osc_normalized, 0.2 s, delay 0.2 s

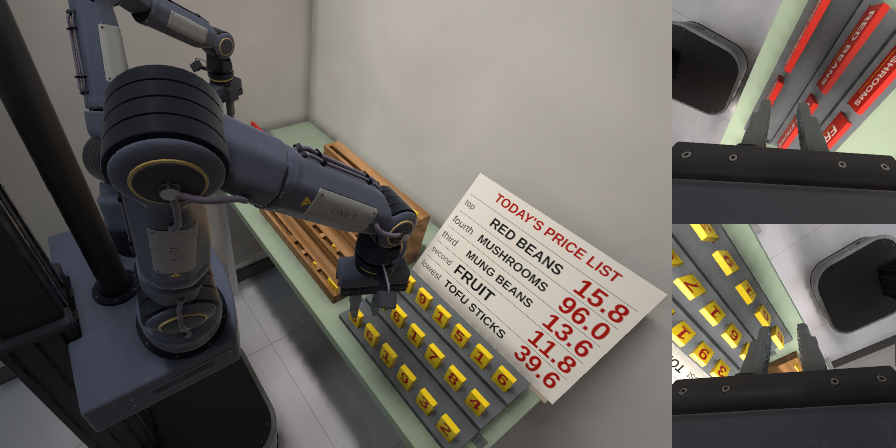R 335 -341 161, 0 1 -100, -91 41 0, 27. L 380 411 164, -1 0 -100, 91 41 -1, 27. Base. Camera 26 -630 737, 45 59 -67, 83 -55 8

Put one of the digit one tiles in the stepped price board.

[-0.032, -0.245, -0.081, 0.011, -0.010, 0.212, 0.50, 0.066, 0.027, -0.083, -0.008, -0.002, -0.212, 0.50, 0.000, 0.000, 0.000]
